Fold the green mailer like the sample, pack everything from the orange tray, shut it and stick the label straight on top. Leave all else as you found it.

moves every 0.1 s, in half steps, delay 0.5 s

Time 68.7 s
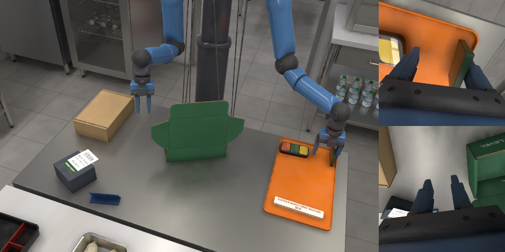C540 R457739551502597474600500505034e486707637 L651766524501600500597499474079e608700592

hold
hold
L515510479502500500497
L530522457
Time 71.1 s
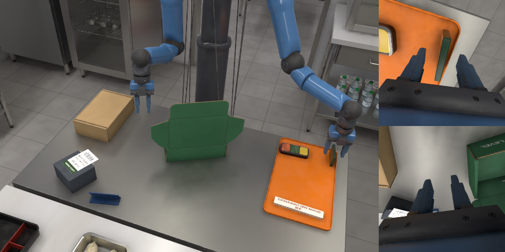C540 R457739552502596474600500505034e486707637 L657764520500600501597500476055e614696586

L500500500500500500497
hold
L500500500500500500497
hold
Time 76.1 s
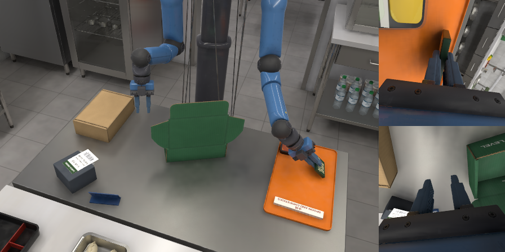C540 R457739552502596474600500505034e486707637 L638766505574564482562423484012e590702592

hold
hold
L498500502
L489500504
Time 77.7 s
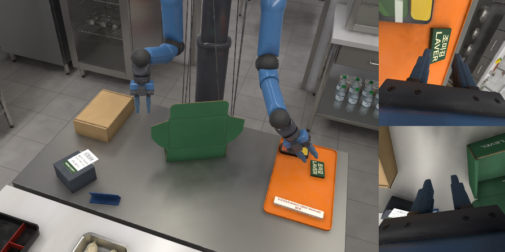C540 R457739552502596474600500505034e486707637 L630758509558580485577440480041e590704597

L515488507507500532500
L515490507507500532500
L513488505507500532500
L513488507509500533500
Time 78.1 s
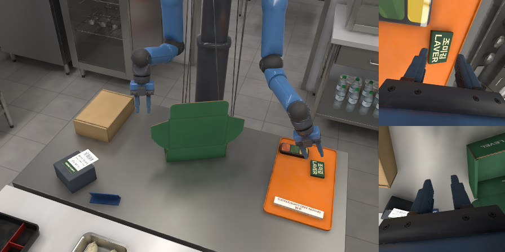C540 R457739552502596474600500505034e486707637 L633756510536593491590463477073e595702594

L513488505507500532500
L509492504504500519500
L503496503503500507500
hold
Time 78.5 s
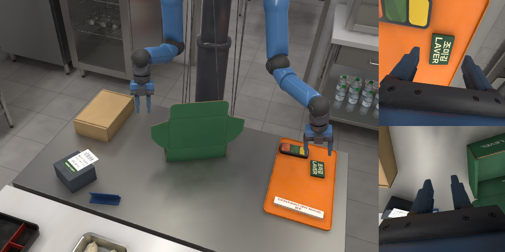C540 R457739552502596474600500505034e486707637 L636754511515599496596485476079e601700589

hold
hold
L500528482
L501554467498498498500
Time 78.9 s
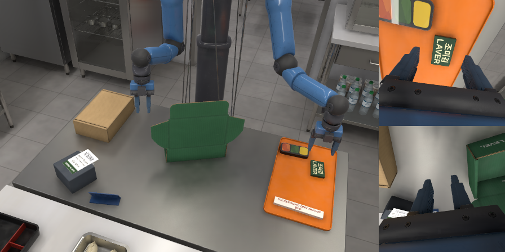C540 R457739552502596474600500505034e486707637 L638752512499600500597501475079e606697585

L502566472
L501568484
L501556494
L500540498
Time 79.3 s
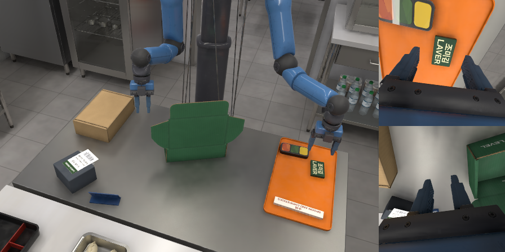C540 R457739552502596474600500505034e486707637 L638756509500600501597501476079e606696583

L500524500
L500514502
hold
hold
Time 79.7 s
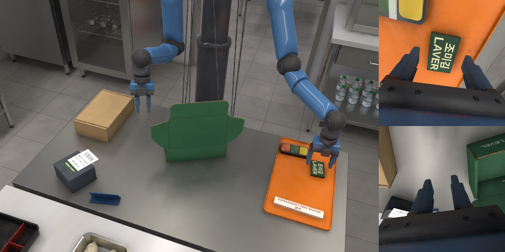C540 R457739551502596474600500505034e486707637 L638769506500600500597500476079e608693578

L500500500500500500497
hold
hold
hold
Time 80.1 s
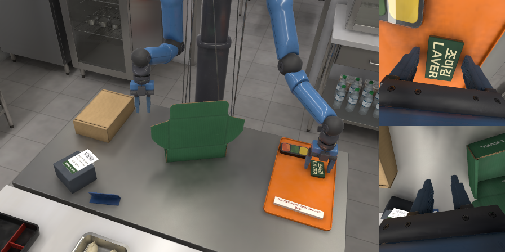C540 R457739552502596474600500505034e486707637 L638773506500600500597500476079e608693578

hold
L500500500500500500497
hold
L500498500500500500497
hold
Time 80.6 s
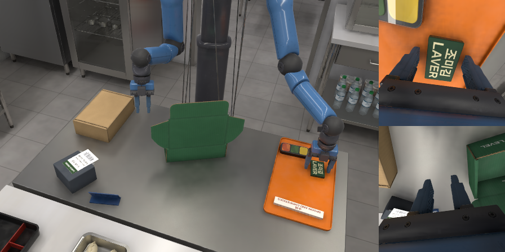C540 R457739552502596474600500505034e486707637 L638773506500600500597500476076e608693577

L500500500500500500497
hold
L500500500500500500497
hold
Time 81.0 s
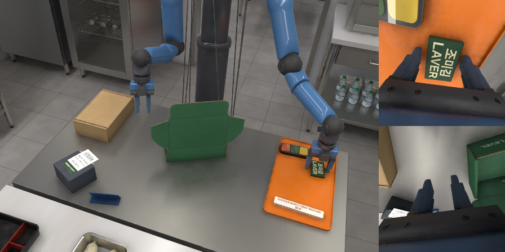C540 R457739552502596474600500505034e486707637 L638773506500600500597500476070e608693577

L500498500500500500497
hold
L500500500500500500497
hold
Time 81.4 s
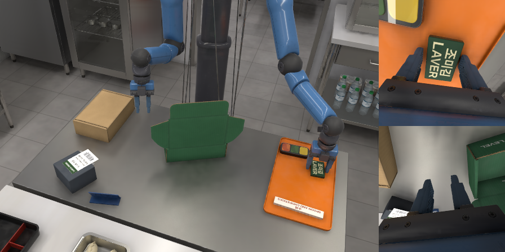C540 R457739552502596474600500505034e486707637 L638773506500600500597500476064e608693577

L500500500500500500497
hold
L500498500500500500497
hold
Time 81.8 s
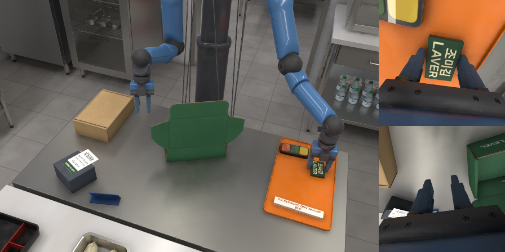C540 R457739552502596474600500505034e486707637 L638773506500600500597500476058e608693577

hold
L500500502
hold
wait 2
L500454500
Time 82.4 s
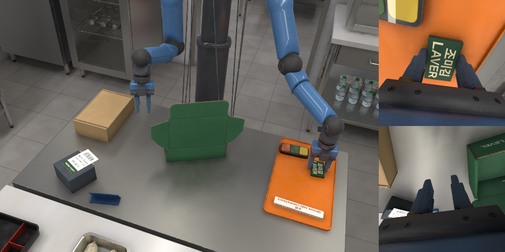C540 R457739552502596474600500505034e486707637 L638773506500600500597500476054e608693577

L500408500
L498392502500498500500
L490398506500496500500
L463424519500492500500
L435454535500490500500
L418480548502490500500
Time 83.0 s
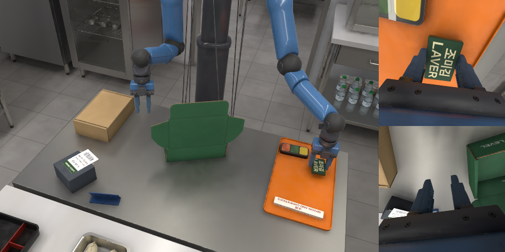C540 R457739551502596474600500505034e486707637 L638760506500600500597500477054e607694580

L410494556502490500500
L409500560500490500500
L409500560500490500500
L410500558502490502500
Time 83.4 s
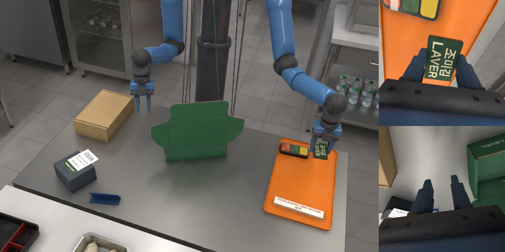C540 R457739552502596474600500505034e486707637 L629746512501600499598499483054e603698585

L410500558502490502500
L408500554500490500500
L407500551500490500500
L403500548502490502500
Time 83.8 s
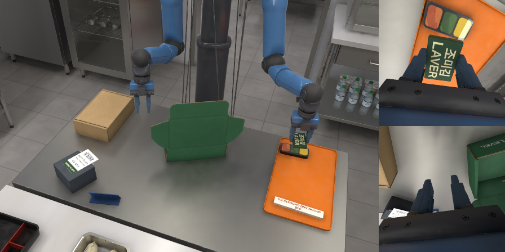C540 R457739552502596474600500505034e486707637 L609745525501600499599499490054e594704600

L401500542502490502500
L400502537500490502500
L399502531500490502500
L397500522502490500500
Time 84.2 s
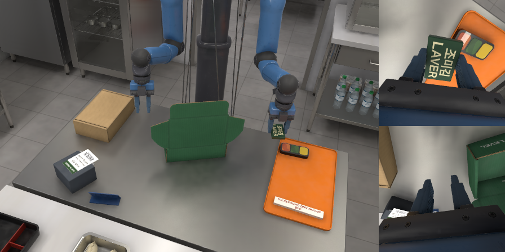C540 R457739552502596474600500505034e486707637 L591745535501600499600498497054e589707613

L394500516502490500500
L392500507500490502500
L392500499500490502500
L392498489500490502500
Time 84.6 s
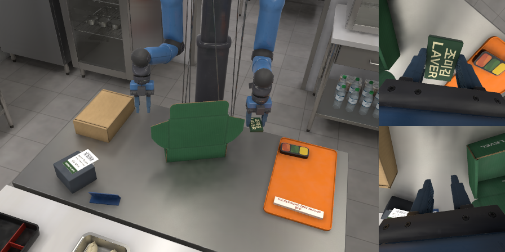C540 R457739552502596474600500505034e486707637 L569746544501600499600499505054e588708619

L394498479500492502500
L394498471
L404500469
L441498479
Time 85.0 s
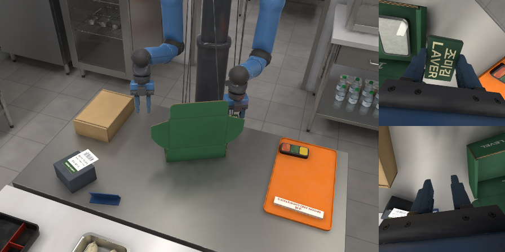C540 R457739552502596474600500505034e486707637 L543746546501600500599499513054e583707614

L479498491
hold
hold
hold
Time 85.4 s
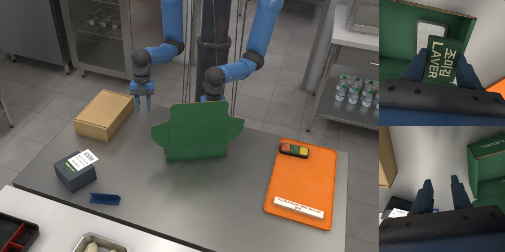C540 R457739552502596474600500505034e486707637 L522746541501600500599499516054e572704602

hold
L504526472
L509554449
L509574461502500502500
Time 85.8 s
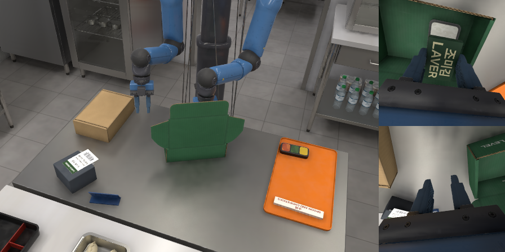C540 R457739552502596474600500505034e486707637 L521745540501600500599499516054e570703601

L503580484
L500564498
L500540500
L500524502
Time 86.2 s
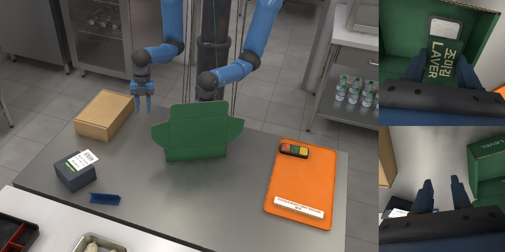C540 R457739552502596474600500505034e486707637 L522751535501600500599499516054e570702598

L500514500
hold
L500500500500500500514
hold
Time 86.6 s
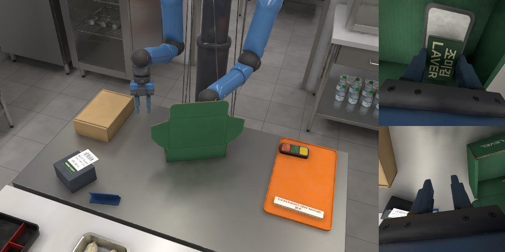C540 R457739552502596474600500505034e486707637 L523765533500600501599500516054e569702597

hold
hold
hold
hold
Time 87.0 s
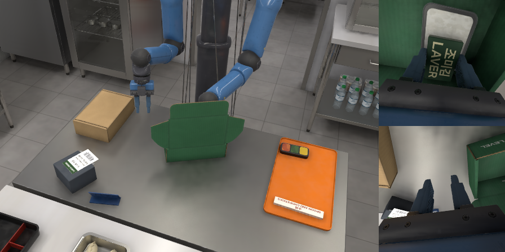C540 R457739552502596474600500505034e486707637 L523767533500600501599500516054e570702597

hold
hold
L500452500
L503406503500498500514
L515400516500486500500
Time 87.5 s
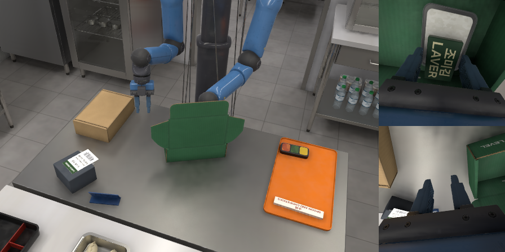C540 R457739552502596474600500505034e486707637 L523767533500600500599500516068e570702597

L532418534500474500500
L554454553500468500500
L574488565500464498500
L589504562502462498500
L598508550502460500500
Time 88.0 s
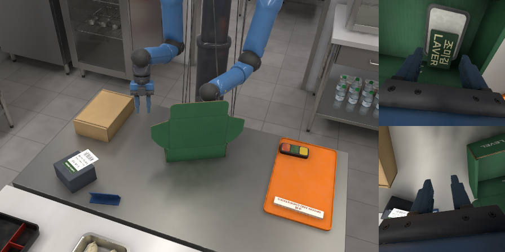C540 R457739552502596474600500505034e486707637 L525750535499600500597501523079e571702599

L602508530500460500500
L603508514500462498500
L605508498500462498500
L606508484500462498500
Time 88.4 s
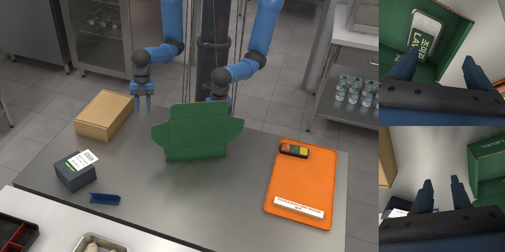C540 R457739552502596474600500505034e486707637 L542747547499600500587501549082e581707612

L604508474500464498500
L601508467500464498500
L601508461500462498500
L600508456500462498500
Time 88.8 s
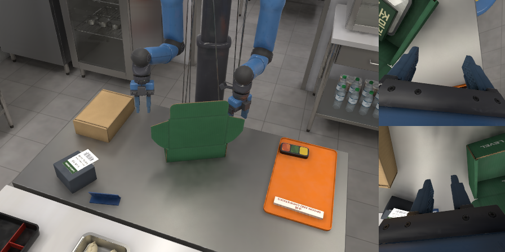C540 R457739552502596474600500505034e486707637 L562748550499600500572501569082e589708623

L600506454500462500500
L600506456498464500500
L603508467498478498500
L600506481
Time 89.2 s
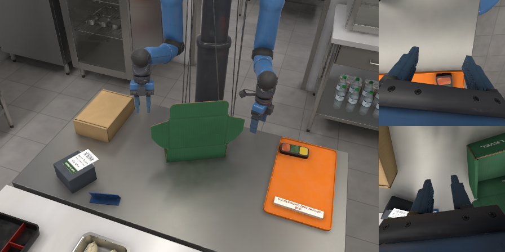C540 R457739552502596474600500505034e486707637 L584750543499600500549500587082e589708621

L563502491
L521500496500500498500
hold
hold
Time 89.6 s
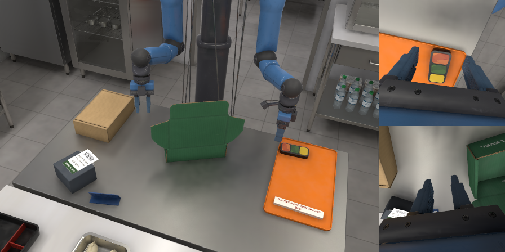C540 R457739552502596474600500505034e486707637 L609752533499600500527500596082e591707611

hold
hold
L520526492
L538552486500502500500
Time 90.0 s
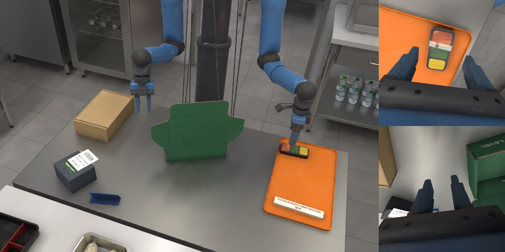C540 R457739552502596474600500505034e486707637 L614752533499600500526500596082e593706609

L531566488500504500500
L516568493
L507558497
L502540500
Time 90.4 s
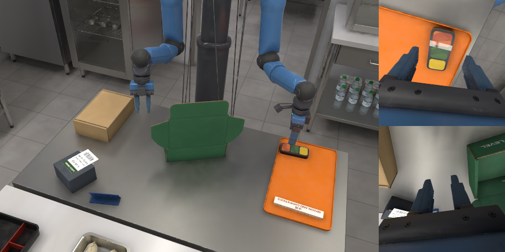C540 R457739552502596474600500505034e486707637 L616755532500600500527500596082e593706608

L500524500
L500514500
L500506500
hold
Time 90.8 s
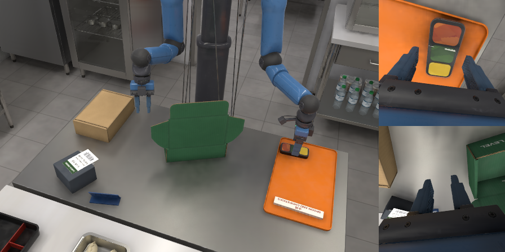C540 R457739552502596474600500505034e486707637 L620769530500600501528500596082e595706606

hold
L500498500500500500497
hold
hold
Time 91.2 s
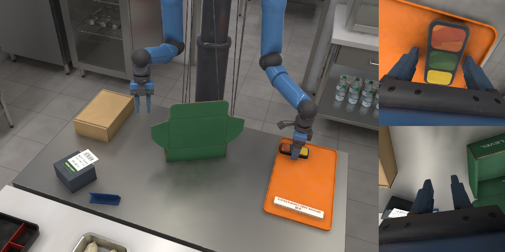C540 R457739552502596474600500505034e486707637 L620773530500600500528500596082e595706605

L500500500
L500500500500500500497
hold
L500500500500500500497
hold
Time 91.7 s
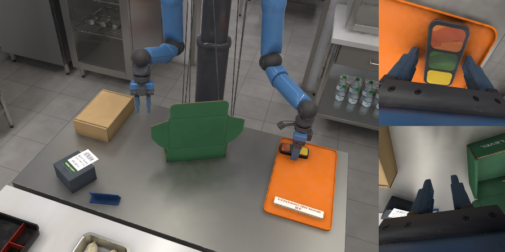C540 R457739552502596474600500505034e486707637 L620773530500600500528500596079e595706605

L500500500500500500497
hold
L500498500500500500497
hold
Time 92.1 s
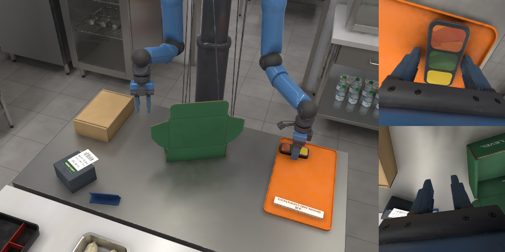C540 R457739552502596474600500505034e486707637 L620773530500600500528500596073e595706605

L500500500498500500497
hold
L500500502500500500497
hold
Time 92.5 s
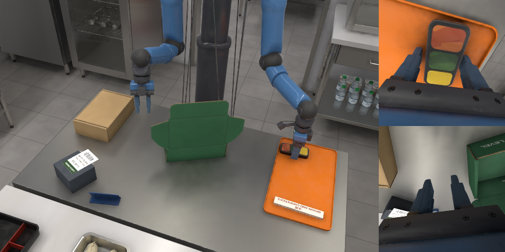C540 R457739552502596474600500505034e486707637 L620773530500600500528500596067e595706605

L500498500500500500497
hold
L500500500500500500497
hold
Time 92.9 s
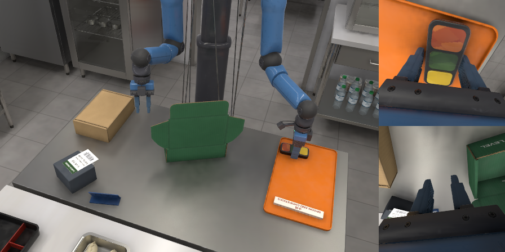C540 R457739552502596474600500505034e486707637 L620773530500600500528500596061e595706606

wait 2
L500456500
L500410500500502500500
L498392500500506500500
L487398503500512500500
L458422505500520500500
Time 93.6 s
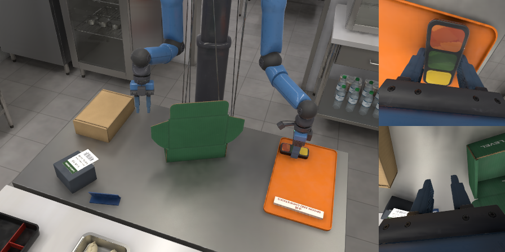C540 R457739552502596474600500505034e486707637 L620773530500600500528500596058e595706606

L426452508502526500500
L407478514502528500500
L400492519500528500500
L398498525500528500500
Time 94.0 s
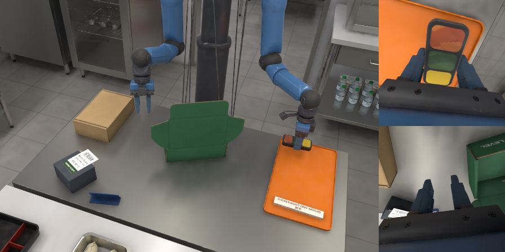C540 R457739552502596474600500505034e486707637 L619752530500600499533501594058e595706606

L399500529500530502500
L401500534500530502500
L401500534500528500500
L399500529500528500500
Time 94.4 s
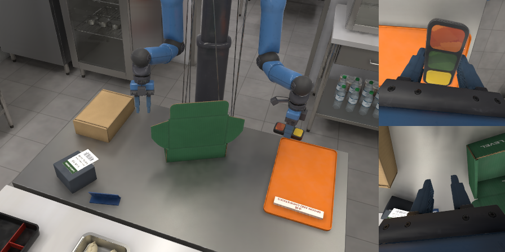C540 R457739552502596474600500505034e486707637 L600745533500600500551500586058e590707610

L398500527502528502500
L397500521502530502500
L396500516500530502500
L396500508500528502500
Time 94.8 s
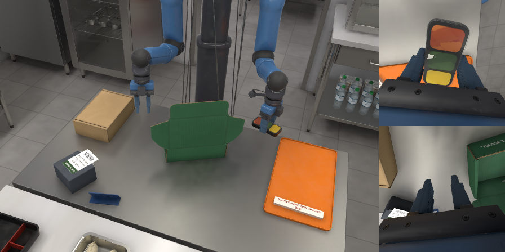C540 R457739552502596474600500505034e486707637 L581745540500600499567500574058e588708617

L395500502500528502500
L395498493500528502500
L394498489500530500500
L395498483502530500500
